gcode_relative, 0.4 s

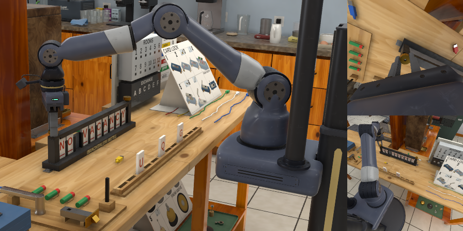R 607 323 917, 0 0 -100, 68 -74 0, 25. Base. Camera -239 1512 1389, 36 -89 -28, -92 -38 5

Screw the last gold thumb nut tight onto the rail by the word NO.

G91 G1 X-0.8 Y-0.2 Z-0.1 A0.0 B0.0 C-0.3 S35.1
